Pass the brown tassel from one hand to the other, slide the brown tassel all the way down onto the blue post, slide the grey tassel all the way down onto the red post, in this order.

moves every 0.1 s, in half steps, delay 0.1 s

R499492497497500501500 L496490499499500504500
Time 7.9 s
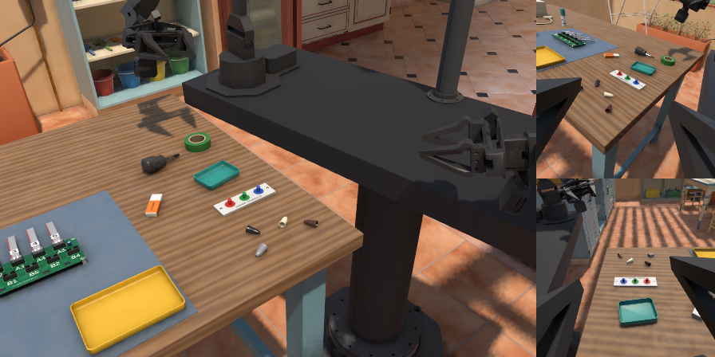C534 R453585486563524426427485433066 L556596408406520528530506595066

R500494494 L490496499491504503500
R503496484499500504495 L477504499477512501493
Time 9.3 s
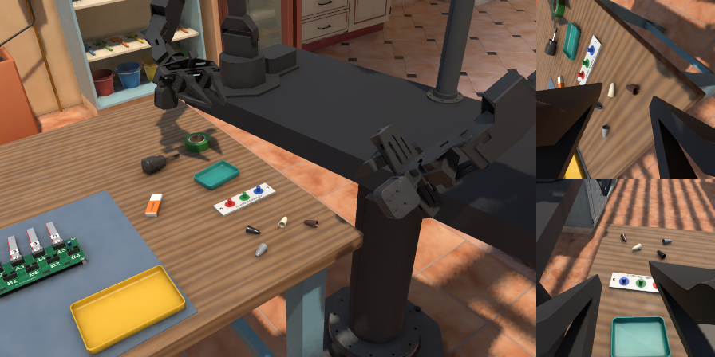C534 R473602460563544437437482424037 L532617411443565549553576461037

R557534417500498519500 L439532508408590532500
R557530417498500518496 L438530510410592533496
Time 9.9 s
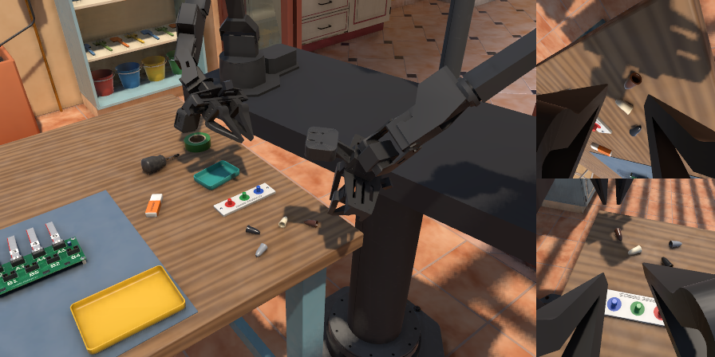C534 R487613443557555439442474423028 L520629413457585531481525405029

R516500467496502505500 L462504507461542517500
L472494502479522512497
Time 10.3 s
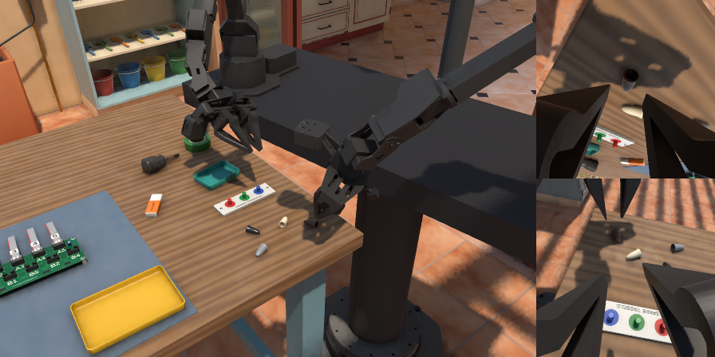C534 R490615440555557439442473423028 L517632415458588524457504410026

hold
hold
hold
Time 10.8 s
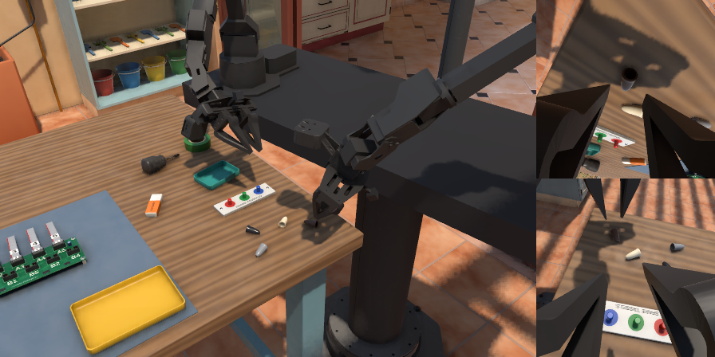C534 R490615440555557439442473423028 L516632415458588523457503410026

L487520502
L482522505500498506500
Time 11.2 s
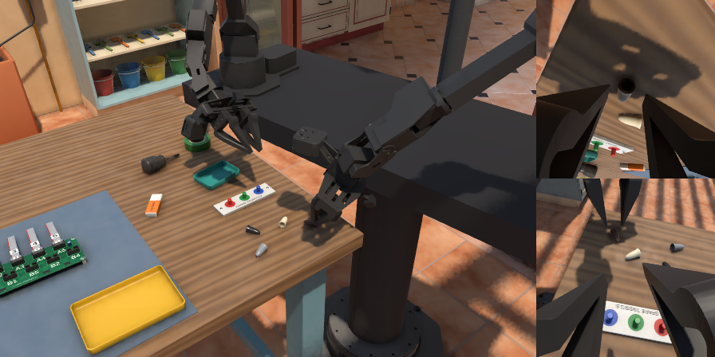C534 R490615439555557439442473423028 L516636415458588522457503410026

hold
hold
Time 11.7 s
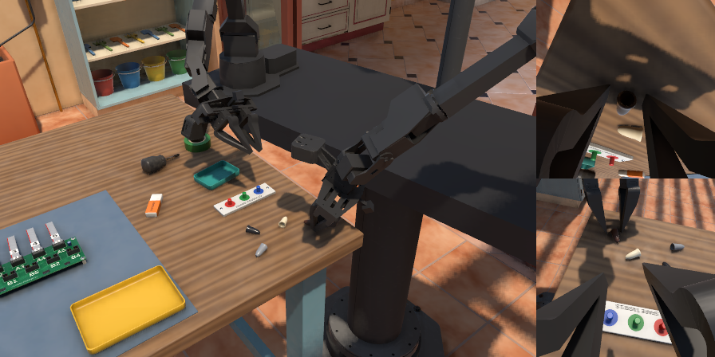C534 R490615439555557439442473423028 L515639415458588522458503409026

hold
hold
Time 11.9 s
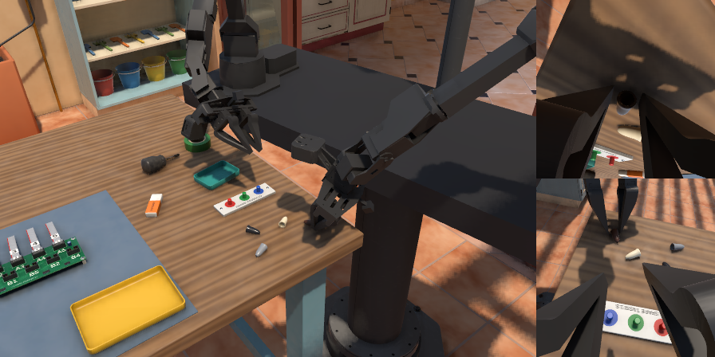C534 R490615439555557439442473423028 L515639415458588522458503409013

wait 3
R502484486 L484458503500500508500
R506484481 L482432505501502511500
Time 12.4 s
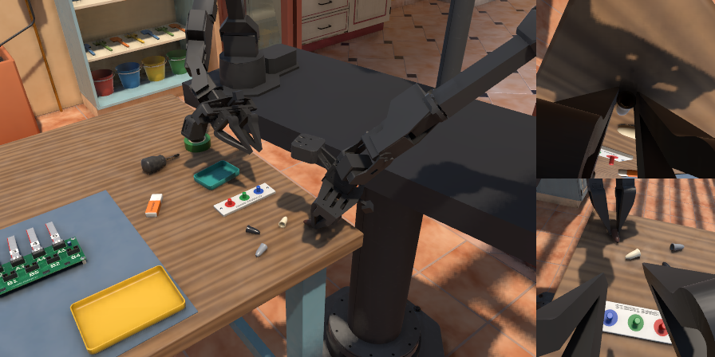C534 R490615439555557439442473423028 L515639415458588522458503409013

R510484476494500500500 L471402514498506518500
R512486474 L452378525495514530500
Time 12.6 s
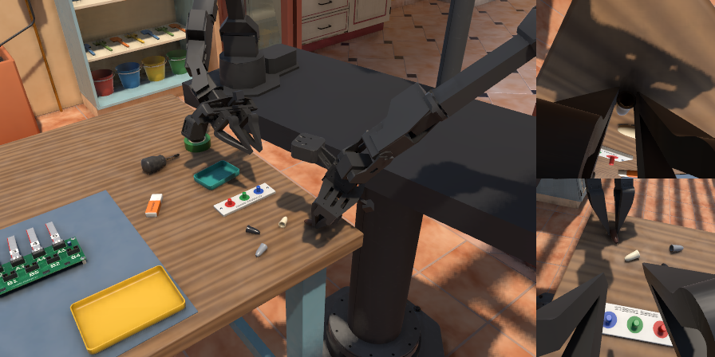C534 R491615439555557439442473423028 L515638415458588522458503409013

R513486471 L425382546491522541500
R511486470 L407400563487530548500
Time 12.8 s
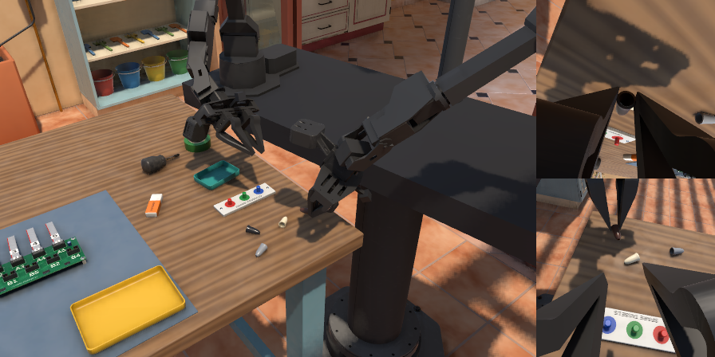C534 R492615437555556438442472423028 L512631417454586522455499411013

R511486472 L407414563487528548500
R510486476494500500500 L423432553490520539500
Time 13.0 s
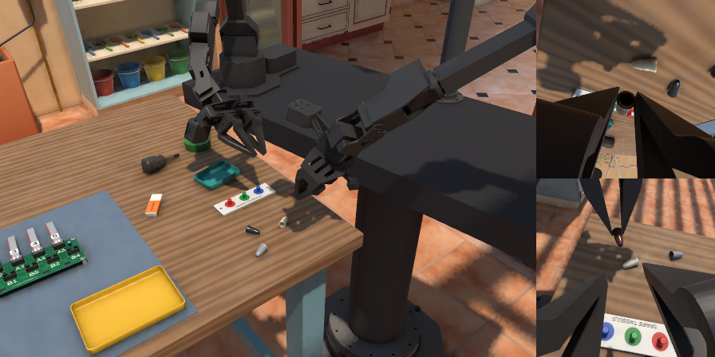C534 R492615436555556438442472423028 L506625422446580524447489416013

R507486479 L448454532496510526500
L468464515499504516500
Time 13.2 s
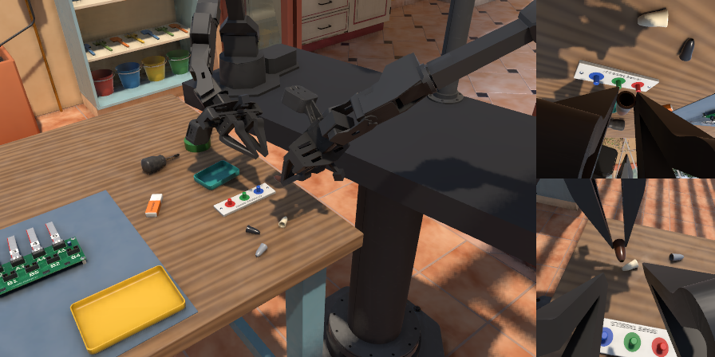C534 R493615435555556438442472423028 L501621426440576525444482420013

L480474504
hold
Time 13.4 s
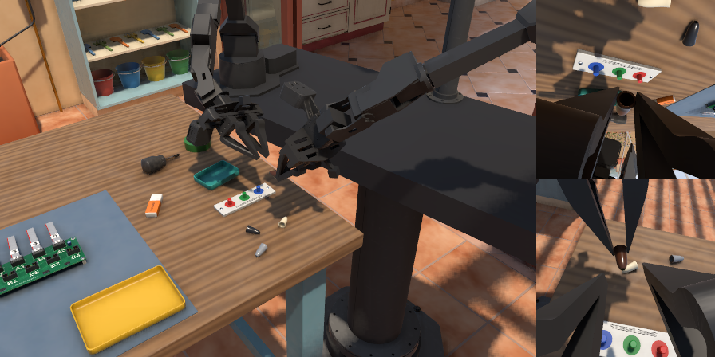C534 R494615434555556438442472423028 L499620427438575525443480420013

hold
R505488485
R510494480
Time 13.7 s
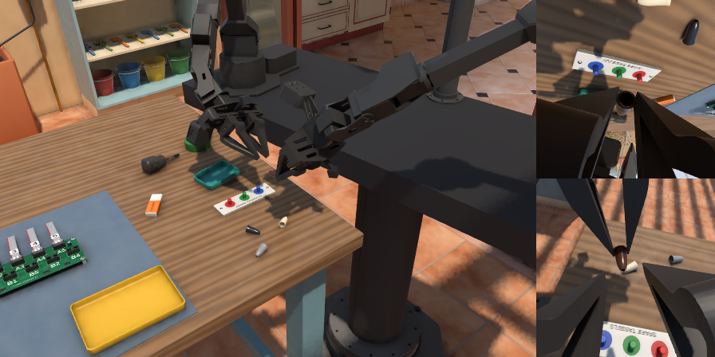C534 R494615434555556438442472423028 L499620427438575525443480420013

R520504475495502503500
R526510470
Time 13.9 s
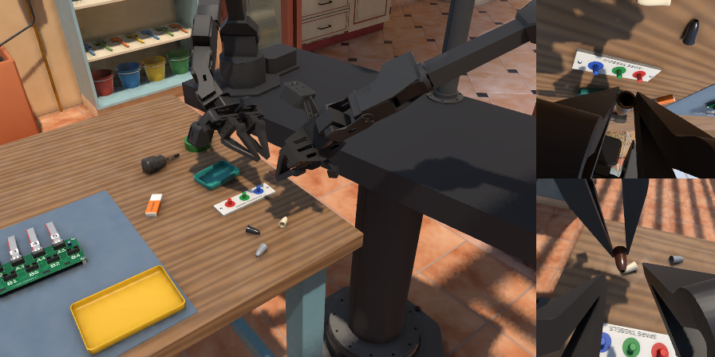C534 R494616433555556438442472423028 L499620427438575525443480420013

R529512467
R527508469
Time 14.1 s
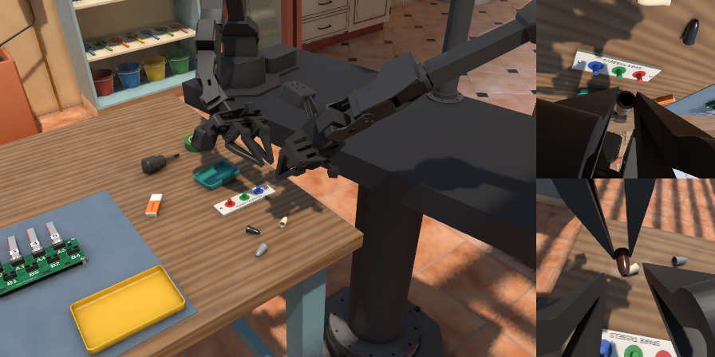C534 R496618432554556438442471424028 L499620427438574525443480420013

R520502471
R512496474
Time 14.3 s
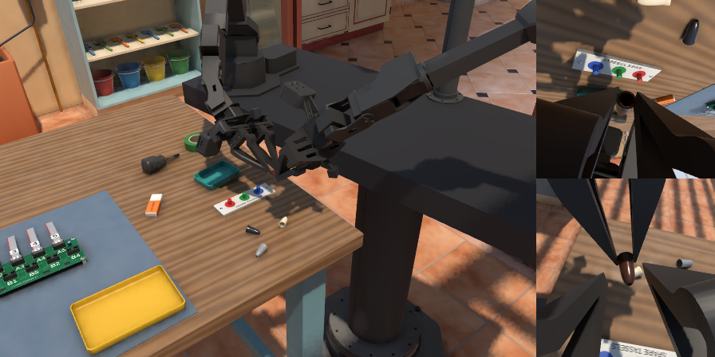C534 R499620430554557438442471424028 L499620427438574525443480420013

hold
hold
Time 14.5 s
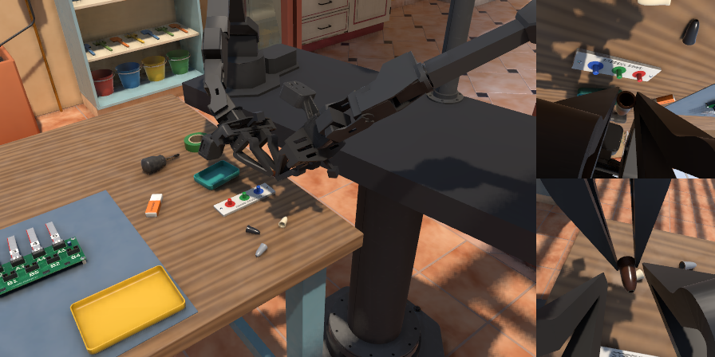C534 R500621429554556438442471424028 L499620427438574525443480420013

hold
R502484488
R502484488496500501472
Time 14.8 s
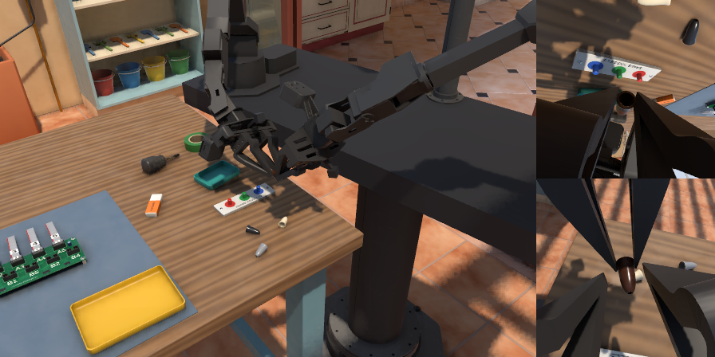C534 R499622429554556437442471424028 L499620427438574525443480420013

hold
hold
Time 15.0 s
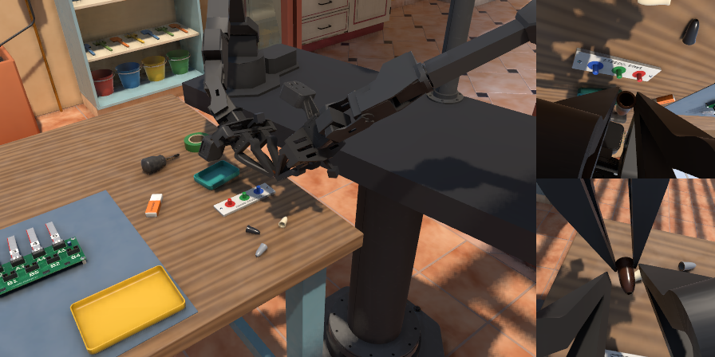C534 R499621428554556437442471424011 L499620427438574525443480420013

hold
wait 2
L487478500500498506514
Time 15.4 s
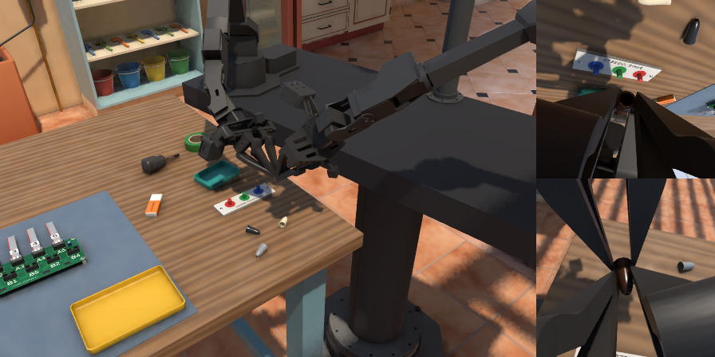C534 R499621428554556437442471424010 L499620427438574525443480420013

hold
hold
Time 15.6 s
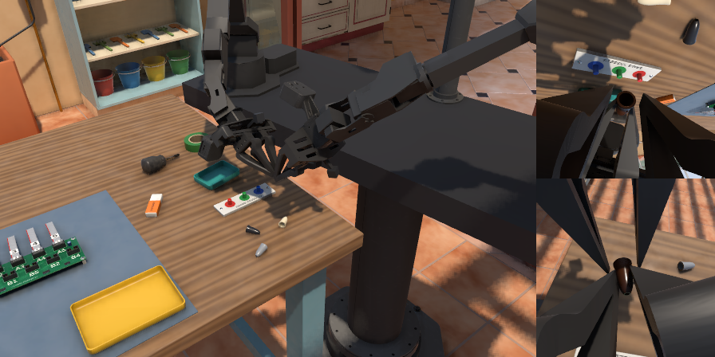C534 R499621428554557437442471424010 L499620427438574525443480420027

hold
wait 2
R497476495494500500500 L499462497
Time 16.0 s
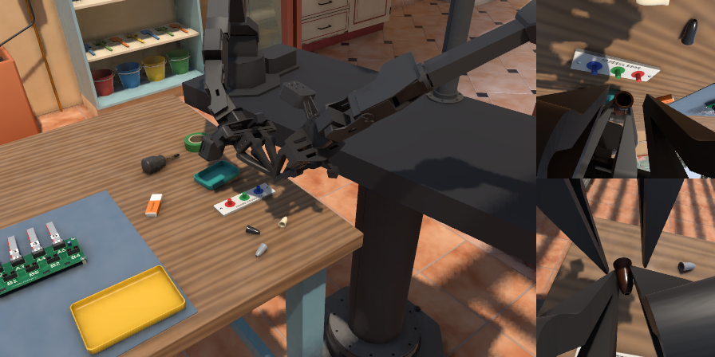C534 R499621428554557437442471424010 L499620427438574525443479420027

R494468500 L511444491500502506500
R487466508491494508500 L527430481496508505500
R481466513486486517500 L535418469487520502500
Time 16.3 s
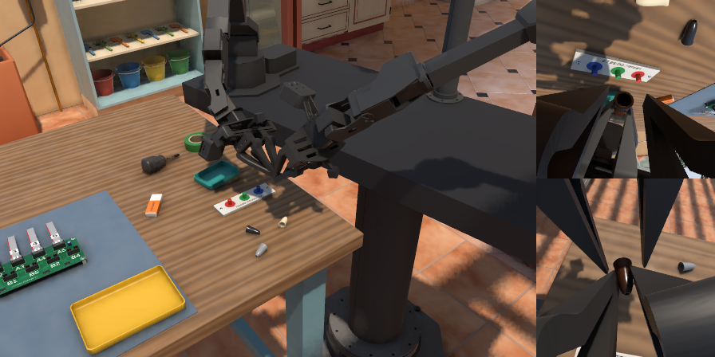C534 R499622428554557437442471424010 L500620427438575525443479420027

R478462510477470541500 L524438457472540495500
R481462509468452561500 L512466447458562487500
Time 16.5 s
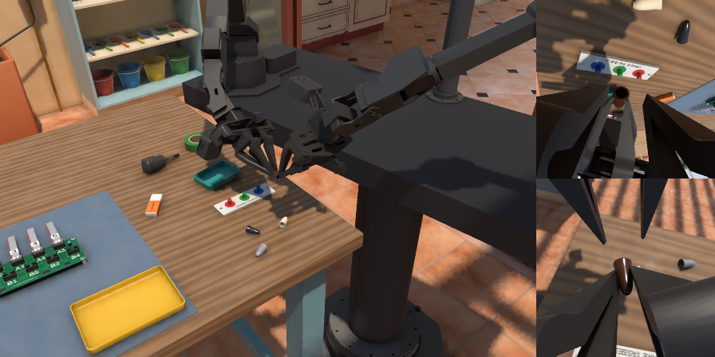C534 R498622430554558438445468423010 L503616425440576525439478424027

R481464507463438579500 L498478439447580483500
R482464503458430587500 L492488431444590478500
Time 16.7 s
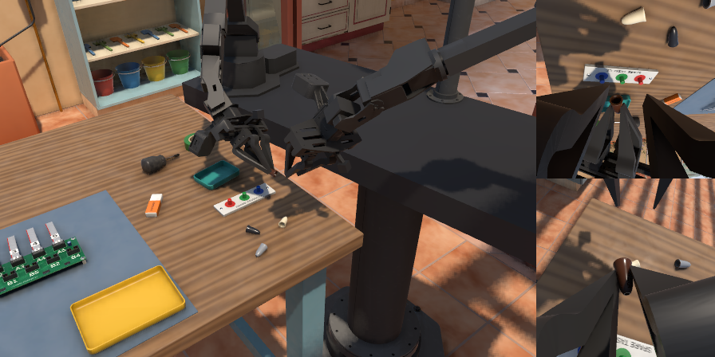C534 R497622432552562441460457419010 L505615421447581526427473437027

R482466503457424591500 L494496427444594472500
R484468503459422592500 L494494425446594471500
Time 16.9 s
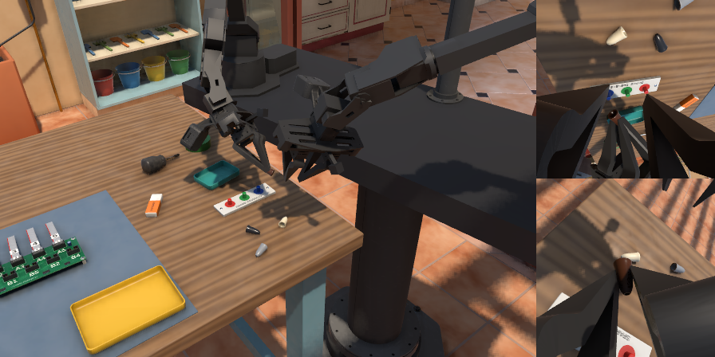C534 R495622433548569446488444418010 L505615416459588524412469463027

R486470506461420591500 L494492425449594467500
R485472508464418589500 L495490429454590467500
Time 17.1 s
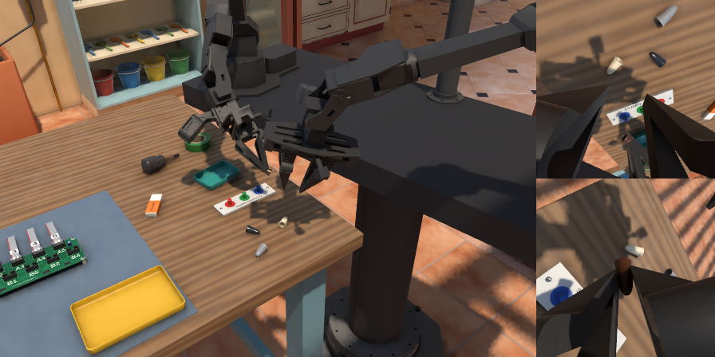C534 R494623435542575449521438425010 L505616410474595519403475494027

R486474510468414589500 L496488438463572470500
R488478513471414587500 L498488451474552477500
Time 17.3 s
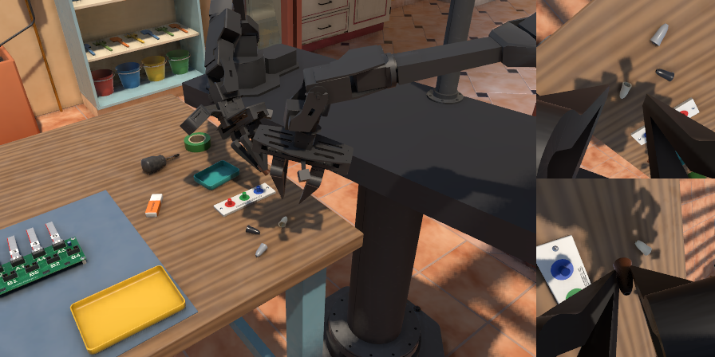C534 R493624436534581452552441439010 L505617405488599511404486523027

R489480513473412586500 L497484470485530487500
R489486513474412582500
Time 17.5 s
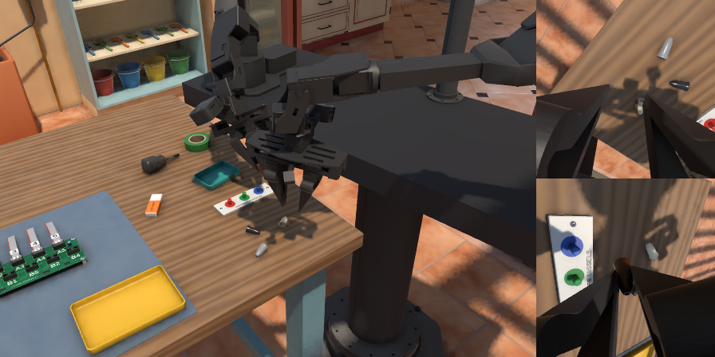C534 R491625438525585454578454458010 L505617400498600504409497541027

R492502512482422572500 L494482492
R493520510487438557500
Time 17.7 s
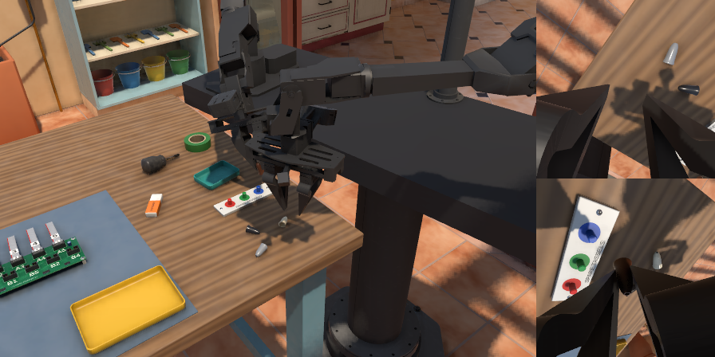C534 R491626440517587454595473483010 L505618399502600501411501546027

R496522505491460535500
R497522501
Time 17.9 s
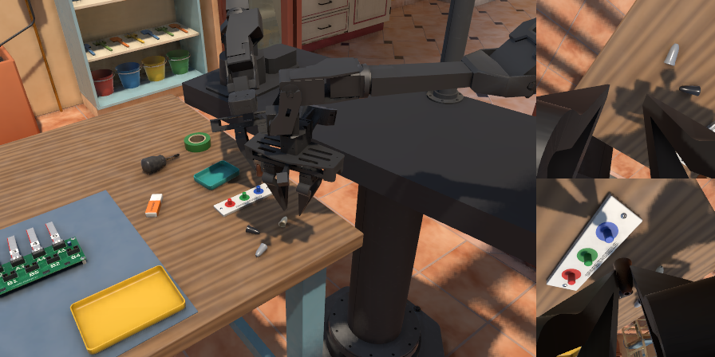C534 R490628441510588454599490503010 L505618399502600501412501547027

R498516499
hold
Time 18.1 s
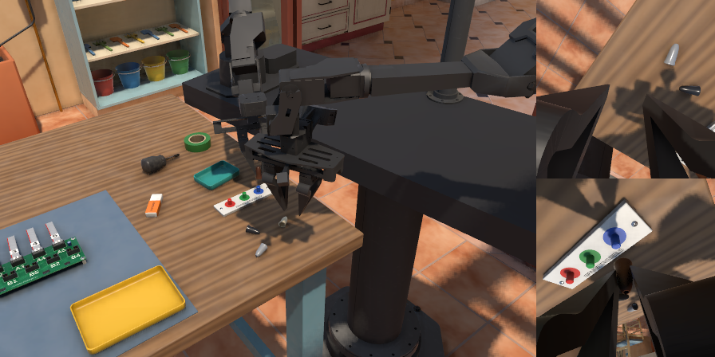C534 R490630441508588454599497511010 L505618399502600501412501547027

hold
hold
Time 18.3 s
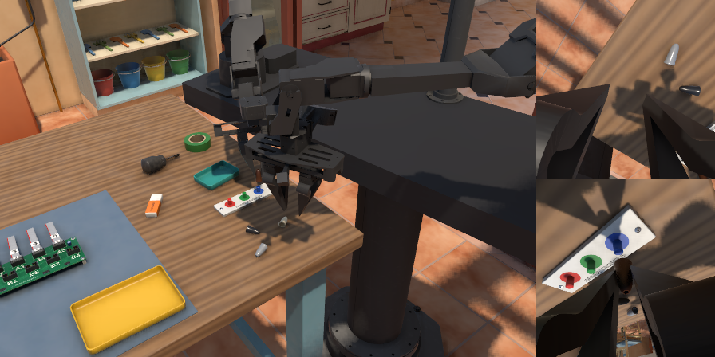C534 R490631442508588454599497512010 L505618399502600501412501547027

R499496491
R498496487496500501500
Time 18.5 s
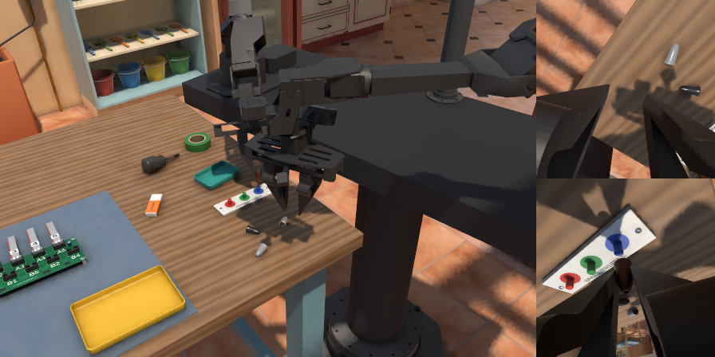C534 R490631442508588454599497512010 L505618399502600501412501547027

R497498484496502501500
R495496482496502501500
